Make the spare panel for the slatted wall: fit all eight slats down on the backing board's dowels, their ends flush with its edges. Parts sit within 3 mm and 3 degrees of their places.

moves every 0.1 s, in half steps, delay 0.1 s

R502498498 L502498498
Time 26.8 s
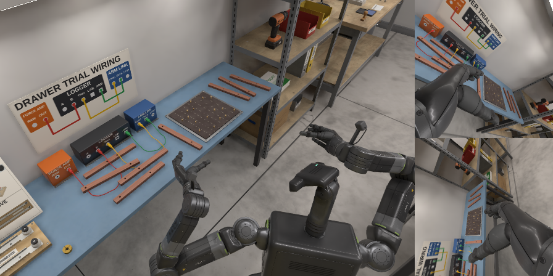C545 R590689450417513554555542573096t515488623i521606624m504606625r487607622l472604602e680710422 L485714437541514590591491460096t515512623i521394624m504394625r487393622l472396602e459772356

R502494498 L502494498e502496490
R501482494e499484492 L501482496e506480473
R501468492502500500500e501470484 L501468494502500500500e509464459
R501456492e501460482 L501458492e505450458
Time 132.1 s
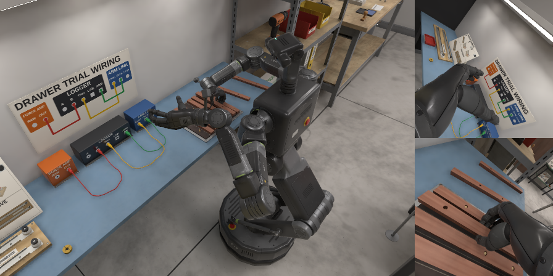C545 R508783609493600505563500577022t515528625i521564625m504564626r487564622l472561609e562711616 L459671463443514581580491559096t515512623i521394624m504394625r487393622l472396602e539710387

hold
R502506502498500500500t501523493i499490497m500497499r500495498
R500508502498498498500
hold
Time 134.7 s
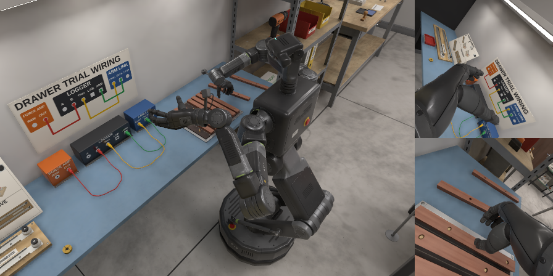C545 R521777623493600505562500579039t515520625i521573625m504574625r488574622l472576609e577705626 L459671463443514581580491559096t515512623i521394624m504394625r487393622l472396602e539710387

R568498580500494500500e582484530
R570500578
R572500579500496498500
R572500579500496498500
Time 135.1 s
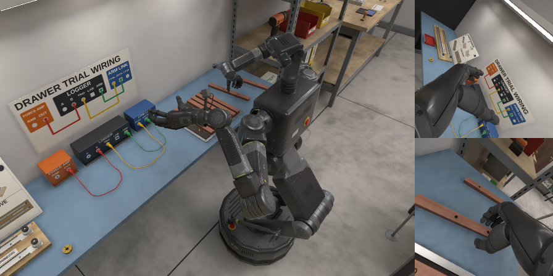C545 R535777639493600504559501581039t515520625i521573625m504574625r488574622l472576609e595702633 L459671463443514581580491559096t515512623i521394624m504394625r487393622l472396602e539710387

R570500580500496500500
R572504581500496500500e584492506
R570508578500494500500
R567512574
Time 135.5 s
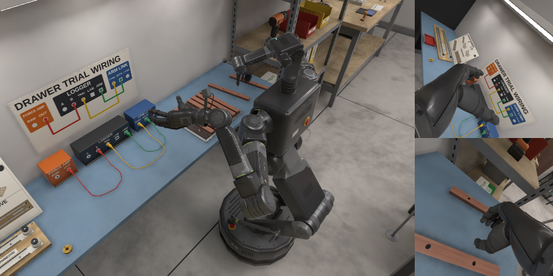C545 R551777655493600504556501583039t515520625i521573625m504574625r488574622l472576609e613702635 L459671463443514581580491559096t515512623i521394624m504394625r487393622l472396602e539710387

R564516569500496498500
R552516557
R538516543500498500500
R519510523
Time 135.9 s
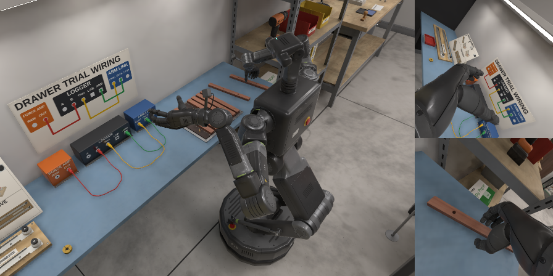C545 R564780670494600503554501584039t515520625i521573625m504574625r488574622l472576609e626703634 L459671463443514581580491559096t515512623i521394624m504394625r487393622l472396602e539710387

R507502509
hold
hold
R498500502
